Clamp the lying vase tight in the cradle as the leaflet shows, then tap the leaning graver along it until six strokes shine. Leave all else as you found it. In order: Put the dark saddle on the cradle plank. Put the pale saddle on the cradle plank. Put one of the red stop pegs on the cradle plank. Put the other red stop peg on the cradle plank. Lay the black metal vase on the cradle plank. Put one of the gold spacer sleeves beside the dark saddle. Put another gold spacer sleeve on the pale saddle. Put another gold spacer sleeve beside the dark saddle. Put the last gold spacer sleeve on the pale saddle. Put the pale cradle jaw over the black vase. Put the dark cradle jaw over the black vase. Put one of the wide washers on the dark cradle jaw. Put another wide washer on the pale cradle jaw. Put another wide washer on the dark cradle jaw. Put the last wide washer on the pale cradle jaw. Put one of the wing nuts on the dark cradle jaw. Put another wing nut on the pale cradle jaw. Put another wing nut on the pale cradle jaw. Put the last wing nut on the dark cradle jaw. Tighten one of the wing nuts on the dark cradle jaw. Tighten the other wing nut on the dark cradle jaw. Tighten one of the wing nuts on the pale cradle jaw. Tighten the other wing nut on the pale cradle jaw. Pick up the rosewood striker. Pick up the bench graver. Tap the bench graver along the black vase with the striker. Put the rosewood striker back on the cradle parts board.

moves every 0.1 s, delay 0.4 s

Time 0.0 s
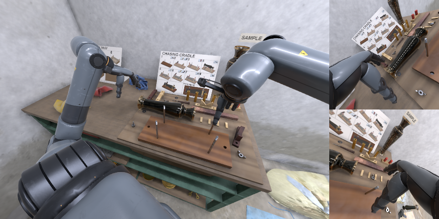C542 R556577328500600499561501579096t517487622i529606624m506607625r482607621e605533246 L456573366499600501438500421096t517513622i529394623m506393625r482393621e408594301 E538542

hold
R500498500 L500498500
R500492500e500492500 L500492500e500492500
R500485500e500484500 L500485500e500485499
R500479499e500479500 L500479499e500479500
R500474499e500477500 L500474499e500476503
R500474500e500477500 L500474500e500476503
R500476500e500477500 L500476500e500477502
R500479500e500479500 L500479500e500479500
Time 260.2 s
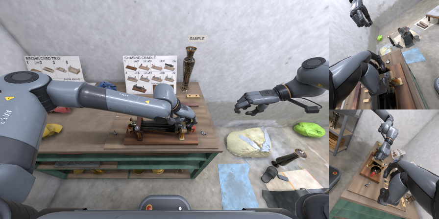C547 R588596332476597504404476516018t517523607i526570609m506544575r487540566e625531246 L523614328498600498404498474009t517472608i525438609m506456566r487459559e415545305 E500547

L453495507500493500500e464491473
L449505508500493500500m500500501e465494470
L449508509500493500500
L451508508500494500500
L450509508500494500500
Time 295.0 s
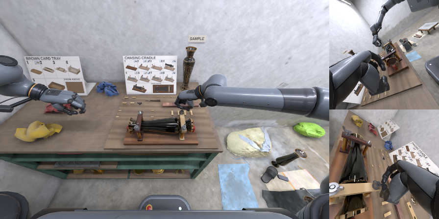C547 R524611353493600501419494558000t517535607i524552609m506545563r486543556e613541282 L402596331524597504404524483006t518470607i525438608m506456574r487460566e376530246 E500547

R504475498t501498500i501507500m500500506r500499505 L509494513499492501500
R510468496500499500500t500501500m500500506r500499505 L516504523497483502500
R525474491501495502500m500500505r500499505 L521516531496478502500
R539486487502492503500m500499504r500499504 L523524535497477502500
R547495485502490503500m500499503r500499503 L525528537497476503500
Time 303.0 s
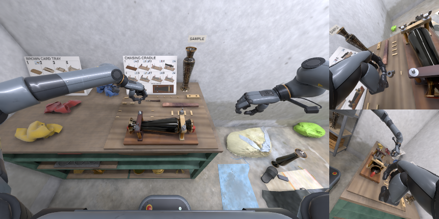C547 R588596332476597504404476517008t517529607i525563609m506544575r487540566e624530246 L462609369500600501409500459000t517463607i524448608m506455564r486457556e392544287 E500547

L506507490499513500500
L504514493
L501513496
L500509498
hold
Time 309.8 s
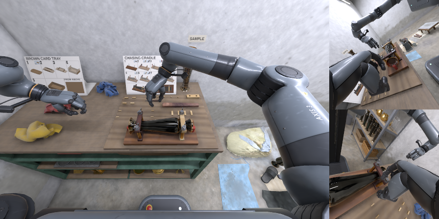C547 R485597352496600498419496441020t517521624i526571625m506544575r487540567e572543310 L402596331523597504404524483008t517471607i525436609m506456575r487460566e376531245 E500547

R488513502501498499500 L501499500
R497510502501499500500
R500506501
hold
hold
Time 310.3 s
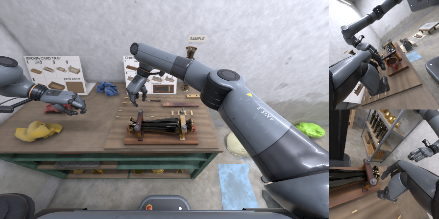C547 R466601356500600499429500429020t517521624i526571625m506544575r487540567e539546310 L402596331524597504405525483008t517471607i525436609m506456575r487460566e376531245 E500547

hold
hold
hold
R502504503
R502508505
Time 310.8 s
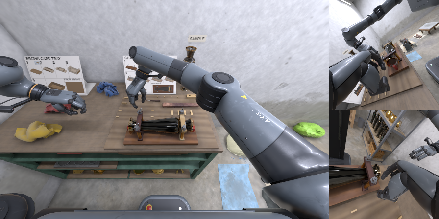C547 R465604356500600500430500429020t517521624i526571625m506544575r487540567e535548309 L402596331524597504405525483008t517471607i525436609m506456575r487460566e376531246 E500547

R502511504
R504512504
R510508505
R515502505
R516499500
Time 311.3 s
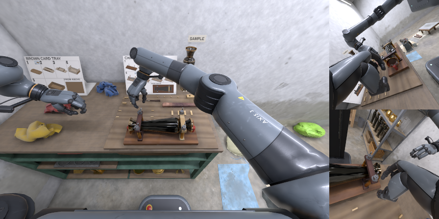C547 R466605357500600500430500429020t517521624i526571625m506544575r487540567e534549309 L402596331524597504405525483008t517471607i525436609m506456575r487460566e376531246 E500547

R514499492
R511500485e535496506
R507500481500500500500e531495504
R500501480e521498502
R493501482e510499501
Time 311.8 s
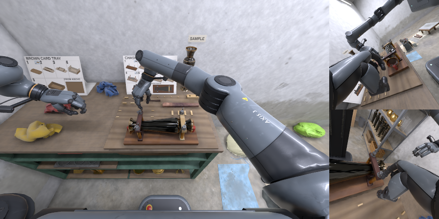C547 R471608359500600500430500429021t517521624i526573625m506544575r487540567e538550310 L402596331524597504405525483008t517471607i525436609m506456575r487460566e376531245 E500547

R488501489
R485500496i500504501
R484500503
R486500510i500505501
R490500515i500504500
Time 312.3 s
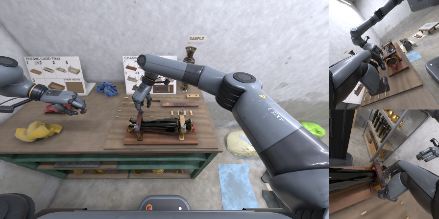C547 R472609350500600500430500429019t517521624i525568625m506544575r487540567e551549312 L402596331524597504405524483008t517471607i525436609m506456575r487460566e375531246 E500547

R495500519
R501500520
R507500517i500497499
R512500511i500495499
R515500505i499493499
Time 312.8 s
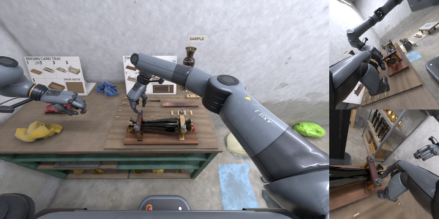C547 R465609354500600500430500429022t517521624i526575626m506544575r487540567e540550311 L402596331524597504405524483008t517471607i525436609m506456575r487460566e376531246 E500547

R516500497i499493499
R516500491i499492499e537496508
R512500485i499493499
R507500481
R499501480
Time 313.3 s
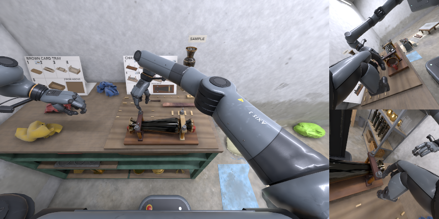C547 R470609359500600500430500429022t517521624i526575625m506544575r487540567e535551309 L402596331524597504405525483008t517471607i525436609m506456575r487460566e376531246 E500547

R493501482i500502501
R488501489i500505502
R486501496i501507502
R485500504i501507502
R486500510i501507501
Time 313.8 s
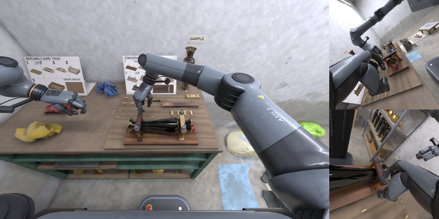C547 R472609352500600500430500429017t517521624i525565623m506544575r487540567e550549312 L402596331524597504405525483008t517471607i525436609m506456575r487460566e376531246 E500547

R489500515i501506501 L499500500
R494500519i500504500
R501500519
R508501517i500497499
R513500511i500495499
